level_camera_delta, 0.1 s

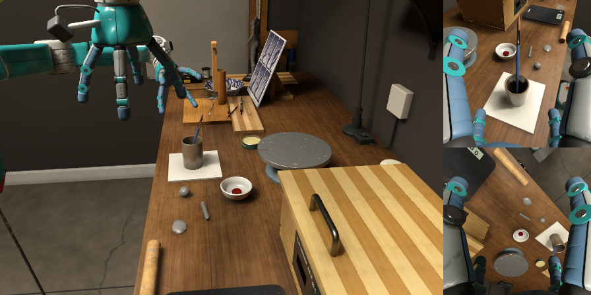R -138 178 494, 0 100 0, -7 0 100, 126, tips 0 -73 123, 72 0 123, 0 72 123, -72 0 123. L -125 337 923, 41 38 -83, -50 -66 -56, 126, tips 0 73 123, 73 0 123, 0 -73 123, -72 0 123. Camera 1339, -1 49 87, 100 2 0

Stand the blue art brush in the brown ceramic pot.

done
